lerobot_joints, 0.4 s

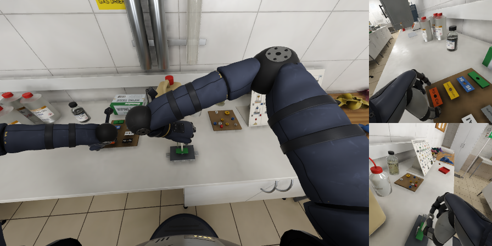R joints 107 -2 -106 104 -89 111 16, 437 -2 168, 37 2 -93, 5 -100 0, 5, tips 18 32 106, 18 60 108, 6 44 65, -10 42 58, -22 41 53. L joints 98 57 -126 116 -135 89 -10, 503 380 39, 41 2 -91, 5 -100 0, 39, tips 15 -10 124, 15 -84 125, 6 -44 74, -10 -40 66, -21 -39 59. Torso joints 680. Base. Camera 130 -2 561, 68 -2 -73, -3 -100 0
{"right_j1.pos": 107.3, "right_j2.pos": -2.1, "right_j3.pos": -105.6, "right_j4.pos": 104.4, "right_j5.pos": -88.9, "right_j6.pos": 110.9, "right_j7.pos": 15.8, "right_grip.pos": 5, "right_thumb_x.pos": 18.2, "right_thumb_y.pos": 32.1, "right_thumb_z.pos": 106.4, "right_index_x.pos": 18.4, "right_index_y.pos": 59.8, "right_index_z.pos": 108.0, "right_middle_x.pos": 6.2, "right_middle_y.pos": 44.3, "right_middle_z.pos": 65.4, "right_ring_x.pos": -9.6, "right_ring_y.pos": 42.5, "right_ring_z.pos": 57.7, "right_little_x.pos": -21.6, "right_little_y.pos": 40.5, "right_little_z.pos": 52.8, "left_j1.pos": 97.6, "left_j2.pos": 57.5, "left_j3.pos": -126.5, "left_j4.pos": 115.8, "left_j5.pos": -134.8, "left_j6.pos": 89.1, "left_j7.pos": -10.2, "left_grip.pos": 40, "left_thumb_x.pos": 15.2, "left_thumb_y.pos": -10.0, "left_thumb_z.pos": 124.3, "left_index_x.pos": 15.3, "left_index_y.pos": -83.7, "left_index_z.pos": 125.0, "left_middle_x.pos": 6.4, "left_middle_y.pos": -43.8, "left_middle_z.pos": 73.9, "left_ring_x.pos": -9.7, "left_ring_y.pos": -40.4, "left_ring_z.pos": 65.8, "left_little_x.pos": -21.2, "left_little_y.pos": -39.0, "left_little_z.pos": 59.2, "t1.pos": 679.8, "forward.pos": 0.0, "left.pos": 0.0, "turn_left.pos": 0.0}

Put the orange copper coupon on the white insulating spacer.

{"right_j1.pos": 104.5, "right_j2.pos": -1.7, "right_j3.pos": -104.7, "right_j4.pos": 103.5, "right_j5.pos": -91.6, "right_j6.pos": 112.5, "right_j7.pos": 15.3, "right_grip.pos": 1, "right_thumb_x.pos": 18.3, "right_thumb_y.pos": 34.0, "right_thumb_z.pos": 105.3, "right_index_x.pos": 19.3, "right_index_y.pos": 55.0, "right_index_z.pos": 106.0, "right_middle_x.pos": 6.2, "right_middle_y.pos": 44.5, "right_middle_z.pos": 66.1, "right_ring_x.pos": -9.7, "right_ring_y.pos": 42.7, "right_ring_z.pos": 57.6, "right_little_x.pos": -21.3, "right_little_y.pos": 40.6, "right_little_z.pos": 52.8, "left_j1.pos": 95.7, "left_j2.pos": 55.9, "left_j3.pos": -126.6, "left_j4.pos": 113.4, "left_j5.pos": -135.1, "left_j6.pos": 87.9, "left_j7.pos": -9.2, "left_grip.pos": 39, "left_thumb_x.pos": 15.2, "left_thumb_y.pos": -12.1, "left_thumb_z.pos": 124.3, "left_index_x.pos": 15.3, "left_index_y.pos": -81.3, "left_index_z.pos": 125.0, "left_middle_x.pos": 6.4, "left_middle_y.pos": -43.8, "left_middle_z.pos": 74.0, "left_ring_x.pos": -9.7, "left_ring_y.pos": -40.3, "left_ring_z.pos": 66.2, "left_little_x.pos": -21.3, "left_little_y.pos": -38.8, "left_little_z.pos": 59.2, "t1.pos": 680.2, "forward.pos": 0.0, "left.pos": 0.0, "turn_left.pos": 0.0}
